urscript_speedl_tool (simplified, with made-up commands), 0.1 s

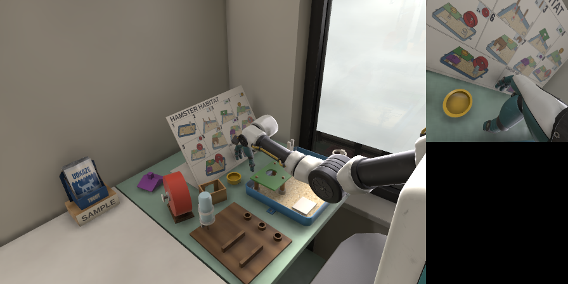R 83 640 936, 1 100 0, -44 0 90, 82, tips 15 -2 124, 24 95 126, 7 96 125, -10 40 66, -21 39 59. Base. Camera 689, -4 50 87, 100 7 0

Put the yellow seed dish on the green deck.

speedl(in_tool([0.045, -0.019, -0.019, 0.01, 0.01, -0.17]), a=5)
rq_move(35)
set_thumb([0.000, 0.000, 0.000])
set_index([0.000, 0.000, 0.000])
set_middle([0.000, 0.000, 0.000])
set_ring([0.000, 0.000, 0.000])
set_little([0.000, 0.000, 0.000])
set_base([0.000, 0.000, 0.00])
